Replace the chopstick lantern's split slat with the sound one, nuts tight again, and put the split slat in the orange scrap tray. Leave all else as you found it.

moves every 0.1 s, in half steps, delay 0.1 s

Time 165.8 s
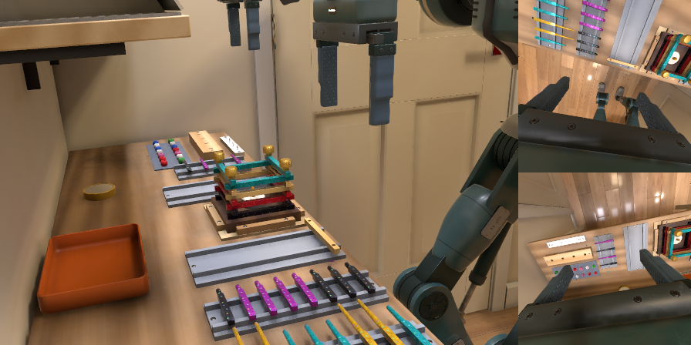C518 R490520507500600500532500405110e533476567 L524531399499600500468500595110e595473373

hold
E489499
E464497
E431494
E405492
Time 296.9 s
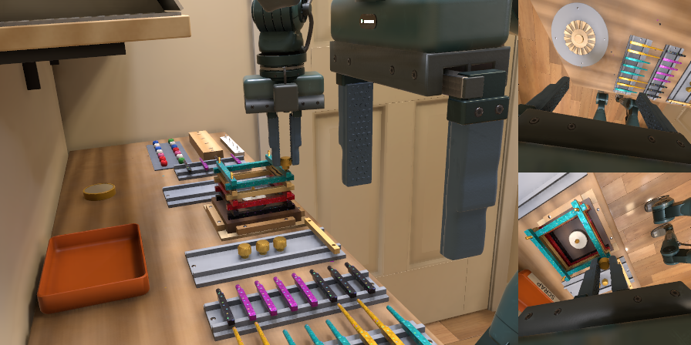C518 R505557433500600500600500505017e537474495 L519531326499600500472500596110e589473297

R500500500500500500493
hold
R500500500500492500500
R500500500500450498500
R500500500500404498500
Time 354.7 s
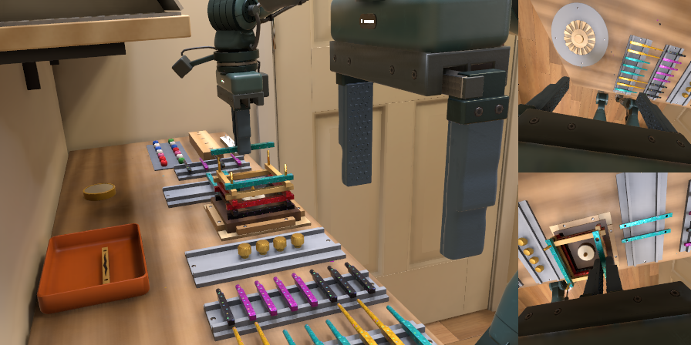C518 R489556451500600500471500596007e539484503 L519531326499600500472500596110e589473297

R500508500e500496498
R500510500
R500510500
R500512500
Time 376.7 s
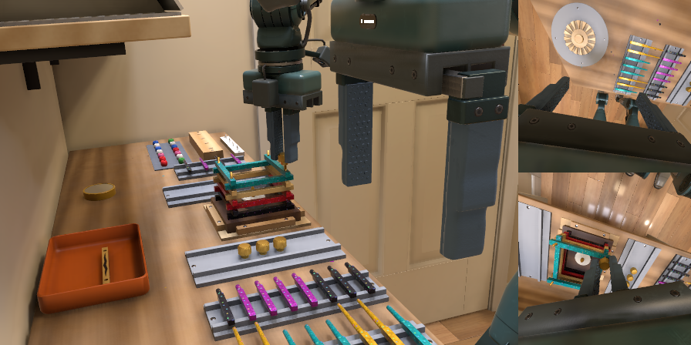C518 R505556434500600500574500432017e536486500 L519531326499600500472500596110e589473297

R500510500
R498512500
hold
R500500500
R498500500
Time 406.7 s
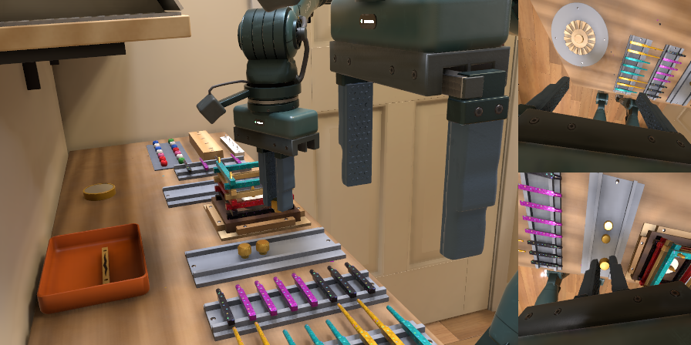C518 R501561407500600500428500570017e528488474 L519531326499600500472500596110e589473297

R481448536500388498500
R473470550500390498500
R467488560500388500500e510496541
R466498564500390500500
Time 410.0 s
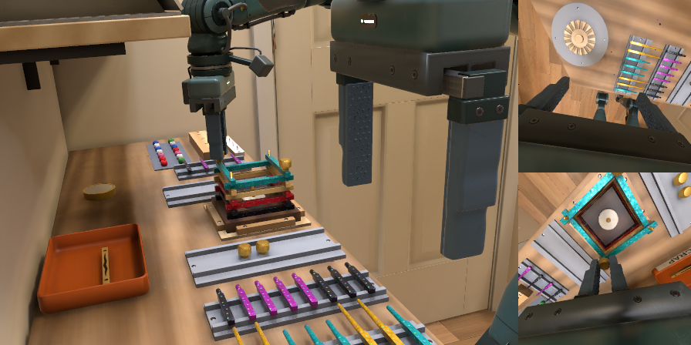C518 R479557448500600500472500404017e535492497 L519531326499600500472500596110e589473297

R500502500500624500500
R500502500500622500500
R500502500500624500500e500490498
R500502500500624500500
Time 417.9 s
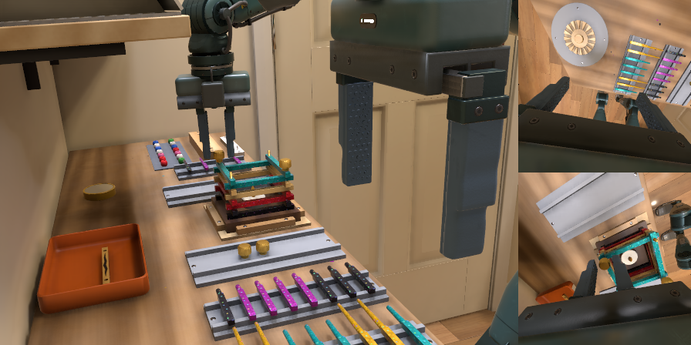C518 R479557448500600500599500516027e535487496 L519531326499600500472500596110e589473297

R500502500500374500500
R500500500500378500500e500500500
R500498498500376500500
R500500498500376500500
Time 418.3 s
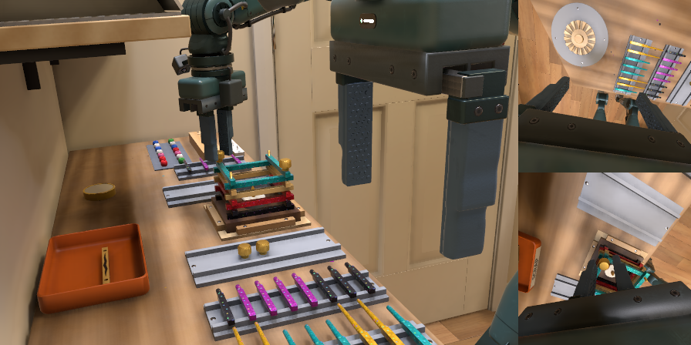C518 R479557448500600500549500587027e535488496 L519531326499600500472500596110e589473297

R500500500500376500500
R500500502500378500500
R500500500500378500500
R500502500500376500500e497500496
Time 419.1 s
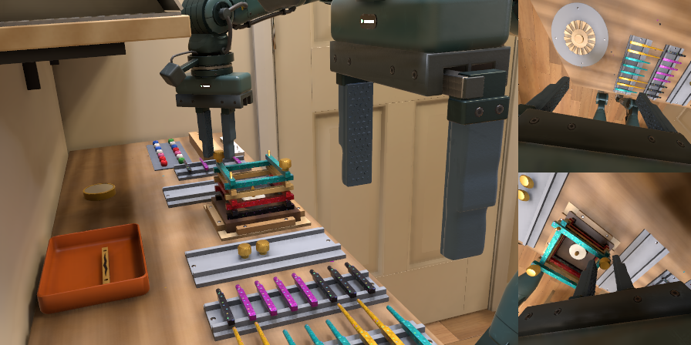C518 R479557448500600500404500529027e535490497 L519531326499600500472500596110e589473297

R500500500500376500500
R500500500500378500500
R500500500500378500500e500500500
R500500500500376500500
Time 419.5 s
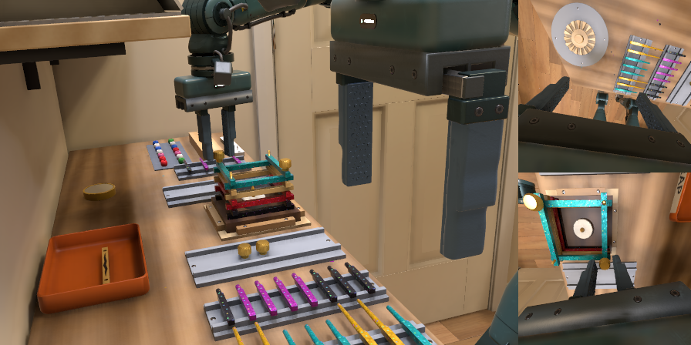C518 R479557448500600500418500443027e535492497 L519531326499600500472500596110e589473297

R500500500500378500500
R500500500502376500500
R500500500502376500500e500496498
R500500500500384500484
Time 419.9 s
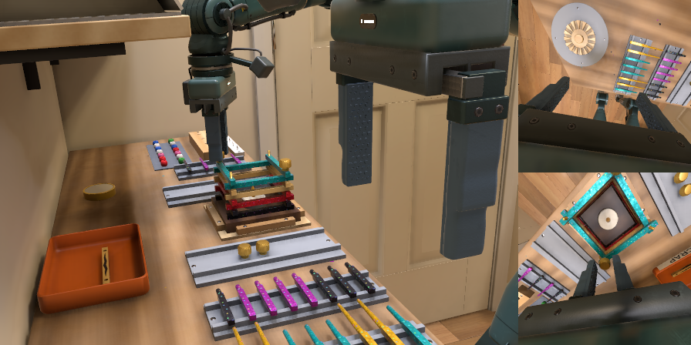C518 R479557448500600500493500400027e535492497 L519531326499600500472500596110e589473297

R500500500500424498500
R500500500500466498500
R500500500500490500500
hold
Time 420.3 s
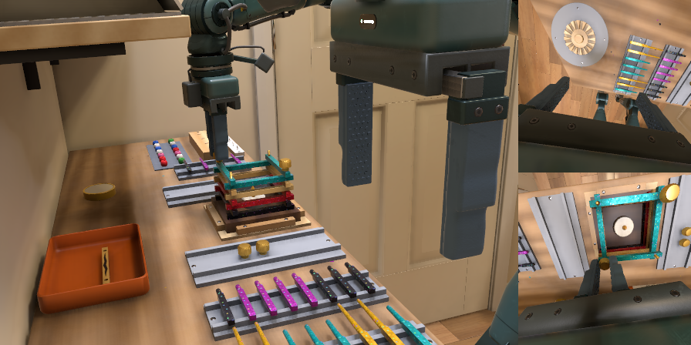C518 R479557448500600500539500408017e535492497 L519531326499600500472500596110e589473297

R500500500500500500492
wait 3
R500500500500550500500
R500500500500600500500
R500500500500622500500
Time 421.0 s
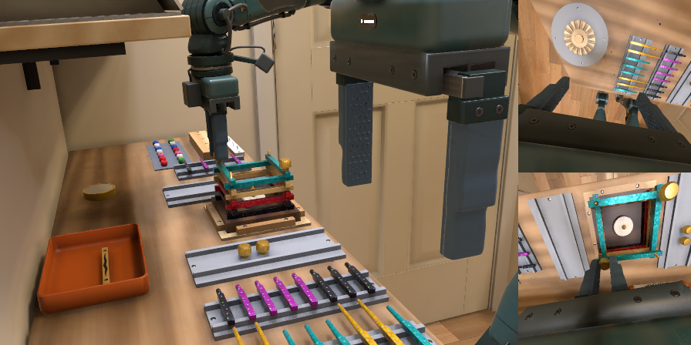C518 R479557448500600500527500404017e535492497 L519531326499600500472500596110e589473297

R500500500500622500500
R500500500500624500500e500490498
R500500500500624500500
R500500500500624500500
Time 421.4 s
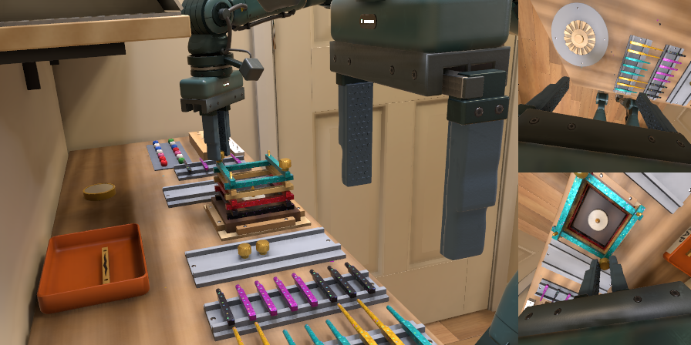C518 R479557448500600500443500418017e535491497 L519531326499600500472500596110e589473297

R500500500500624500500
R500500500500624500500
R500500500500624500500
R500500502500624500500
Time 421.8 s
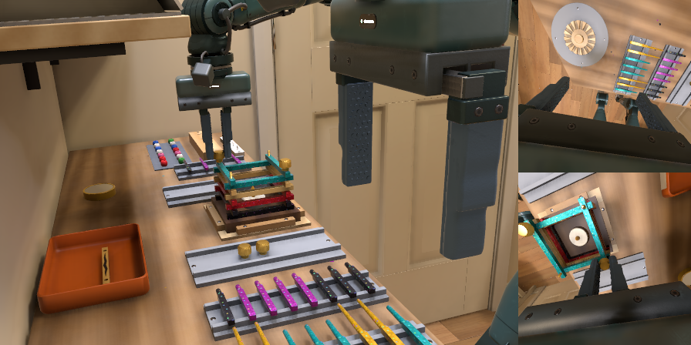C518 R479557448500600500400500494017e535491497 L519531326499600500472500596110e589473297

R500500502500624500500e500488498
R500500502500624500500
R500500500502624500500
R502500500502626500500
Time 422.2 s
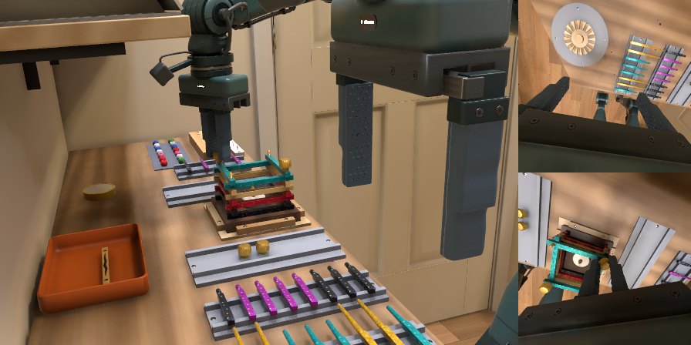C518 R479557448500600499433500574017e535489497 L519531326499600500472500596110e589473297

R502500500500626500500
R500500500500626500500
R500500500500624500500
R500500500500624500500
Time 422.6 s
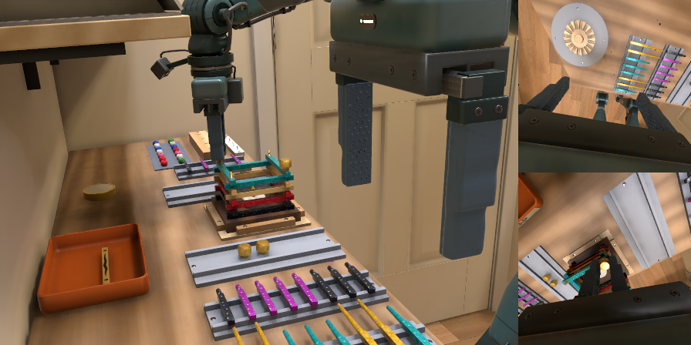C518 R479557448500600500517500598017e535489496 L519531326499600500472500596110e589473297

R500500500500624500500e499488496
R500500500500624500500
R500500500500624500500
R500500500500622500500
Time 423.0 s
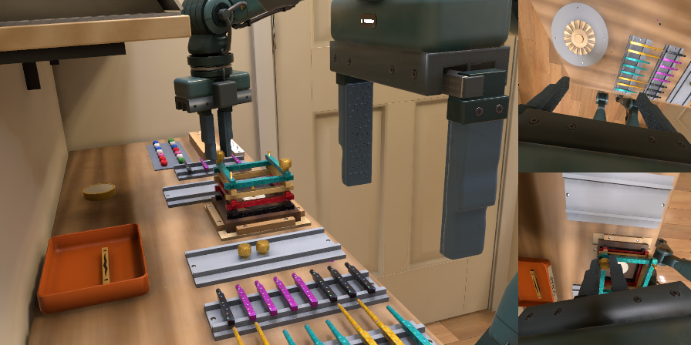C518 R479557448500600500588500547017e535487496 L519531326499600500472500596110e589473297

R500500500500606500510
R500500500500524500500
R500500500500436500500
R500500500500388500500
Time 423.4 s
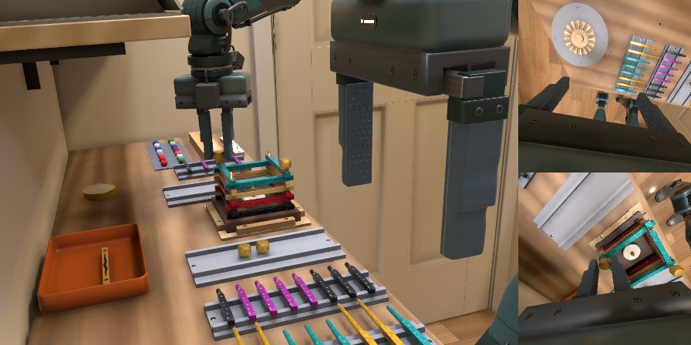C518 R479557448500600500599500488026e535487496 L519531326499600500472500596110e589473297

R500500500500378500500e500500500
R500500500500376500500
R500500500500376500500
R500500500500376500500
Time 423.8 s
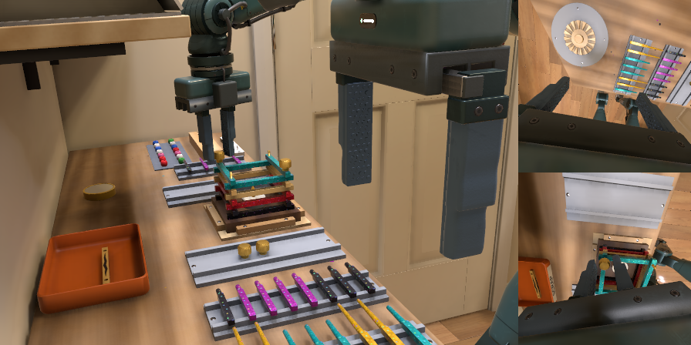C518 R479557448500600500575500566027e535488496 L519531326499600500472500596110e589473297

R500500500500376500500
R500500500500378500500
R500502500500378500500
R500500500500376500500e500500500
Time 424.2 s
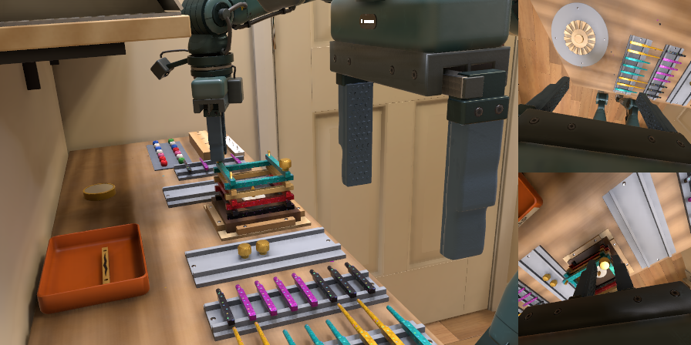C518 R479557448500600500495500600027e535490496 L519531326499600500472500596110e589473297

R500500500500376500500
R500498500500376500500
R500500500500376500500
R500500500500376500500
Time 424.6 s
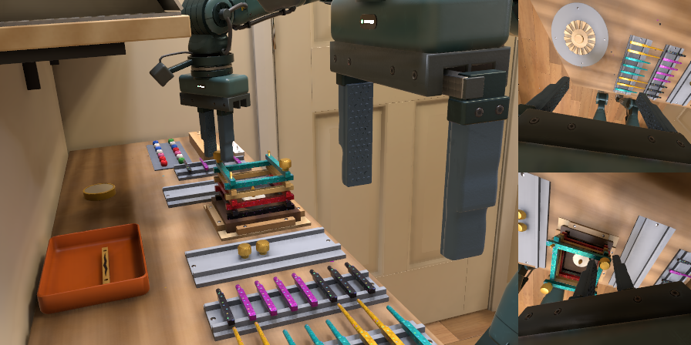C518 R479557448500600500419500559027e535490497 L519531326499600500472500596110e589473297

R500500500500376500500e500498500
R500500500500376498500
R500500500500376498500
R500500500500376500500
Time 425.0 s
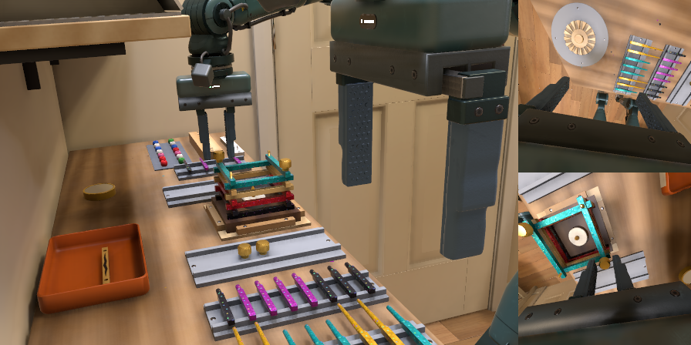C518 R479557448500600500404500473027e535491497 L519531326499600500472500596110e589473297

R500502500500376500500
R500500500500376500500
R500500500500378500500e500498500
R500500500500378500500
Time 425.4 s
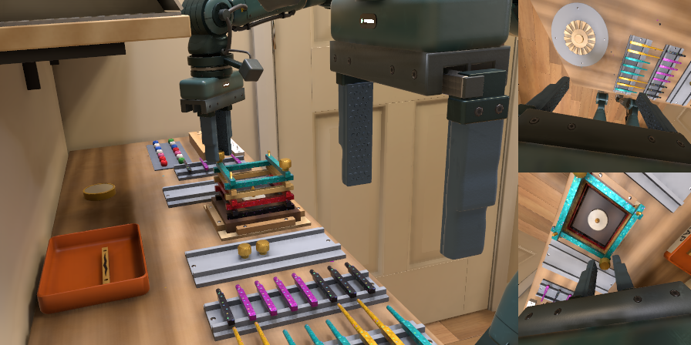C518 R479557448500600500461500408027e535492497 L519531326499600500472500596110e589473297

R500500498500384500484
R500502500500422500500
R500500500500464500500
hold
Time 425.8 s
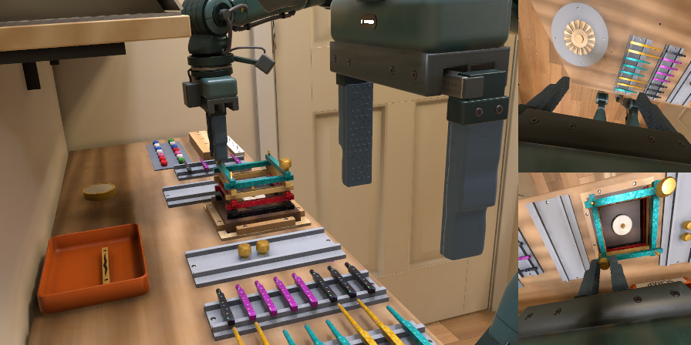C518 R479557448500600500536500407017e535492497 L519531326499600500472500596110e589473297

hold
R500500500500550500492
R500500500500600500500
R500500500500622500500e500492498
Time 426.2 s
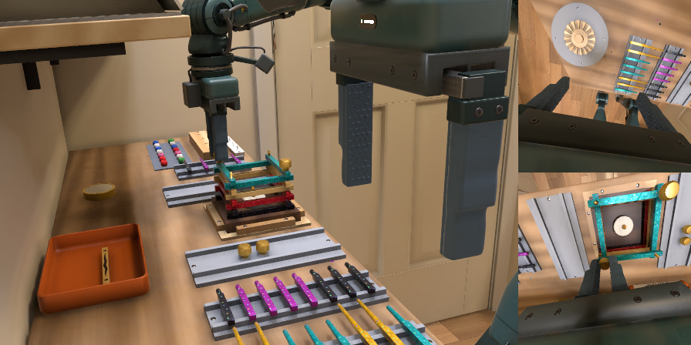C518 R479557448500600500528500404017e535492497 L519531326499600500472500596110e589473297

R500500500500624500500
R500500500500624500500
R500500500500624500500
R500500500500624500500
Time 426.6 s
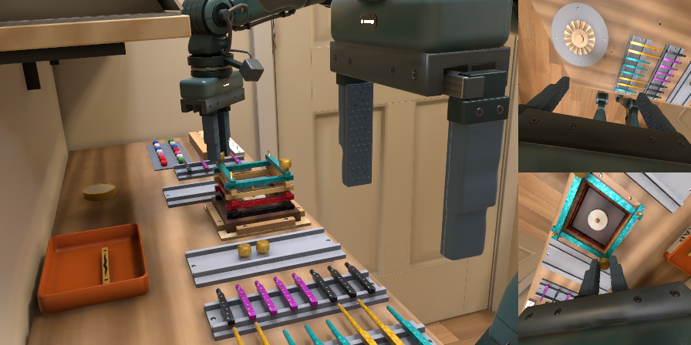C518 R479557448500600500442500418017e535491497 L519531326499600500472500596110e589473297

R500500500500624500500
R500500500500624500500e500492498
R500500500500624500500
R500500500500624500500
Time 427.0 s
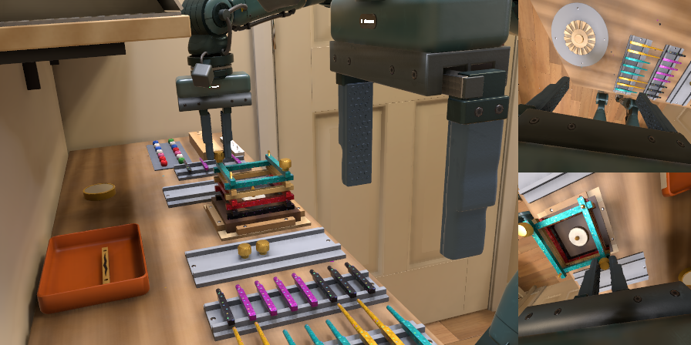C518 R479557448500600500400500494017e535491497 L519531326499600500472500596110e589473297

R500500500500624500500
R500500500500626500500
R500500500500626500500e500492498
R500500500500622500500
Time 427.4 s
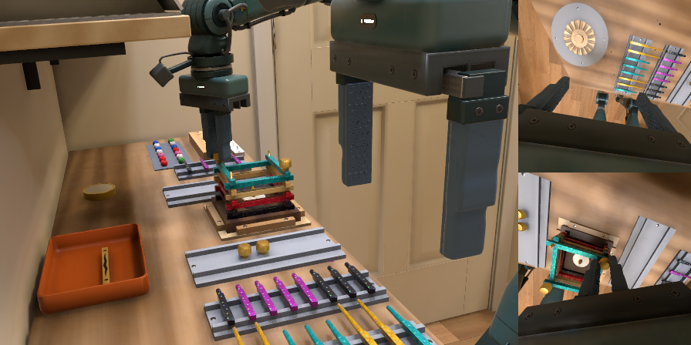C518 R479557448500600500434500575017e535490497 L519531326499600500472500596110e589473297

R500500500500624500500
R500500500500624500500
R500500500500624500500
R500500500500624500500e500492498
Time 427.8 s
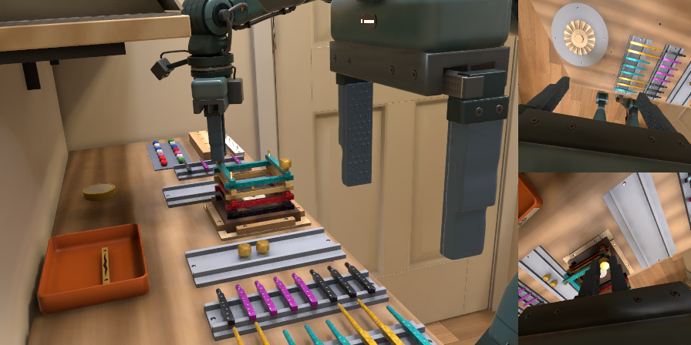C518 R479557448500600500518500598017e535489496 L519531326499600500472500596110e589473297

R500500500500624500500
R500500500500622500500
R500500500500622500500
R500500500500624500500e499490496
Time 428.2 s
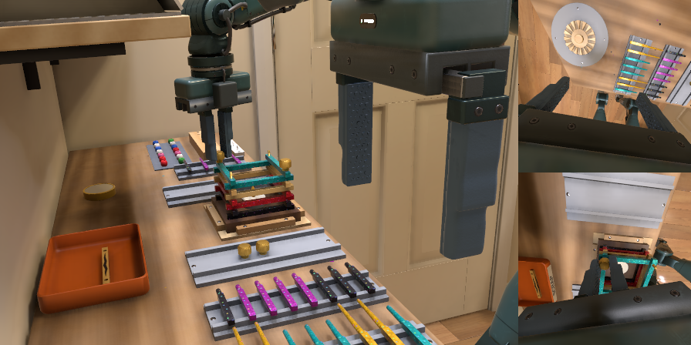C518 R479557448500600500588500548017e535488496 L519531326499600500472500596110e589473297

R500500500500608500510
R500500500500526500500
R500500500500434500500
R500500502500386500500
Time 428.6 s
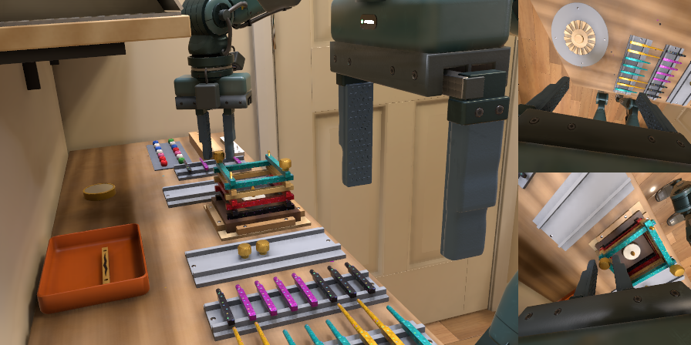C518 R479557448500600500599500487027e535487496 L519531326499600500472500596110e589473297

R500500502500376500500
R500500500500378500500
R500500500500378500500e500500500
R500500500500376500500
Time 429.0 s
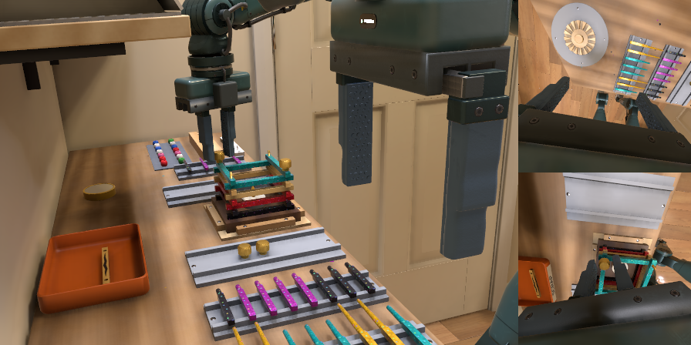C518 R479557448500600500575500567027e535489496 L519531326499600500472500596110e589473297

R500500500500376500500
R500500500500376500500
R500500500500378500500
R500500500500376500500
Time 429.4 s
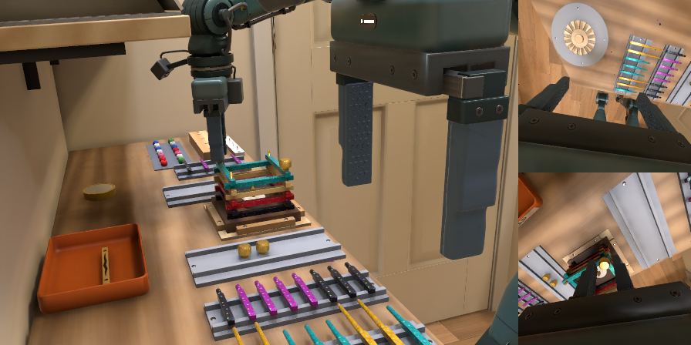C518 R479557448500600500495500600027e535489496 L519531326499600500472500596110e589473297

R500500500500376500500e500500500
R500500500500378500500
R500500498500376500500
R500500500500376500500
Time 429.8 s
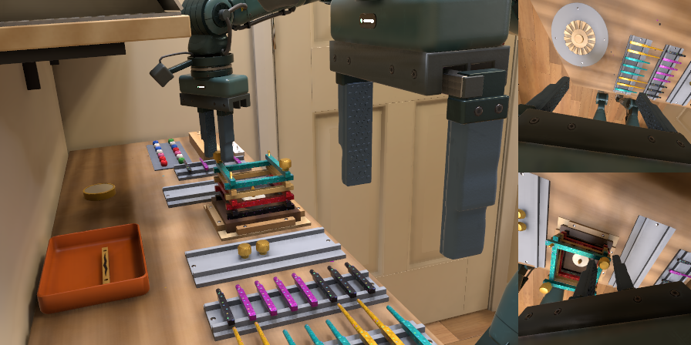C518 R479557448500600500419500559027e535490496 L519531326499600500472500596110e589473297

R500500500500378500500
R500502500500378500500e500502500
R500500500500376500500
R500498500500376500500
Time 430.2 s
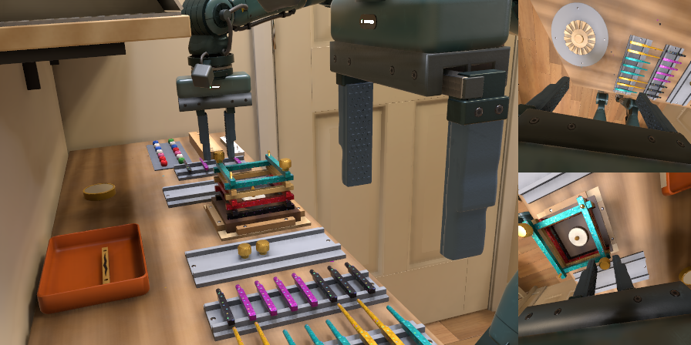C518 R479557448500600500404500473027e535491497 L519531326499600500472500596110e589473297

R500500500500378498500
R500502500500378498500e500498498
R500500500500378500500
R500498500500378500500
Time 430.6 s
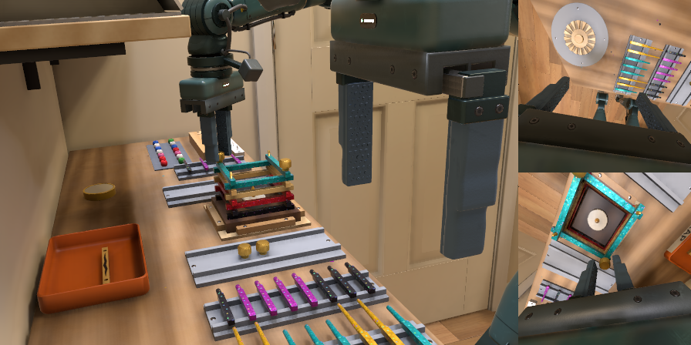C518 R479557448500600500461500408027e535492497 L519531326499600500472500596110e589473297

R500500500500384500482
R500502500500422500500
R500500500500464500500
R500500500500490500500
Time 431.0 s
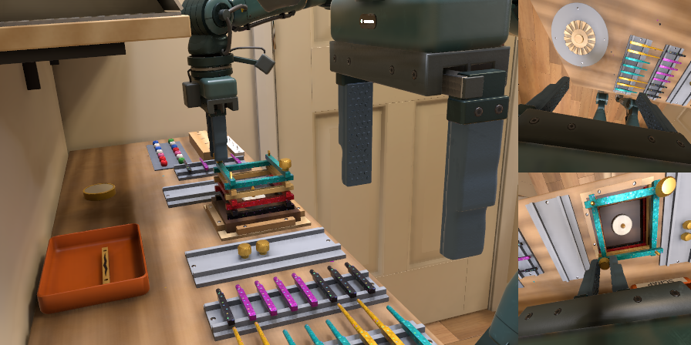C518 R479557448500600500535500406017e535492497 L519531326499600500472500596110e589473297

hold
hold
R500500500500548500500
R500500500500596500500
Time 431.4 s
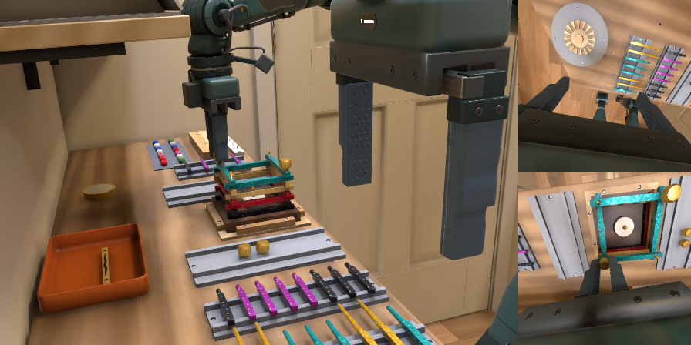C518 R479557448500600500539500408017e535492497 L519531326499600500472500596110e589473297

R500500500500616500500e500490498
R500500500500616500500
R500500500500616500500
R500500500500618500500
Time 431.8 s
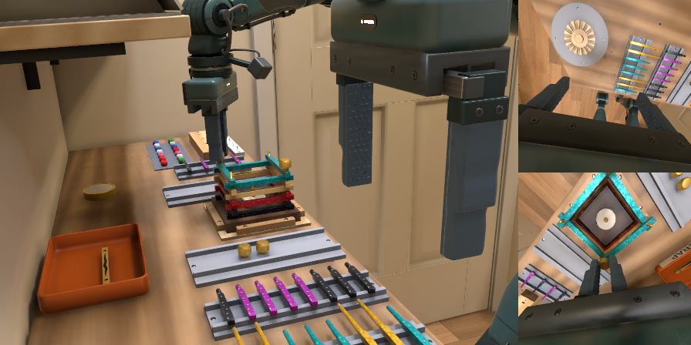C518 R479557448500600500466500406017e535491497 L519531326499600500472500596110e589473297

R500500500500618500500
R500500500500618500500
R500500500500618500500
R500500500500618500500
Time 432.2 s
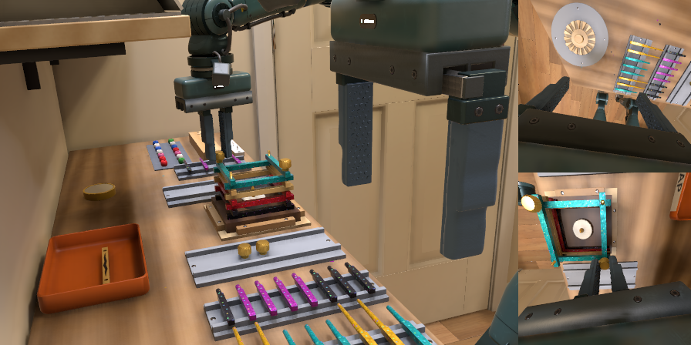C518 R479557448500600500407500464017e535491497 L519531326499600500472500596110e589473297

R500500500500618500500e500490498
R500500500500618500500
R500500500500618500500
R500500500500618500500
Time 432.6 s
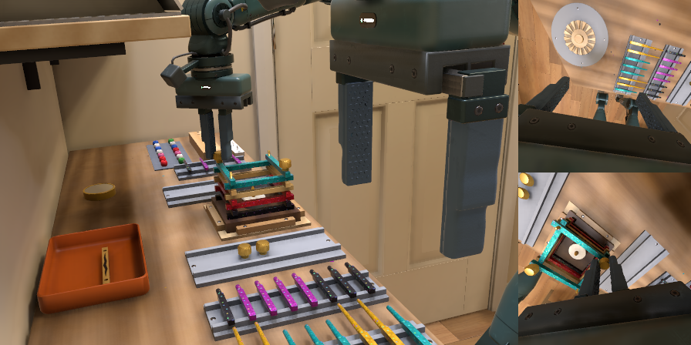C518 R479557448500600500412500547017e535490497 L519531326499600500472500596110e589473297

R500500500500618500500
R500500500500618500500
R500500500500618500500e500494498
R500500500500618500500
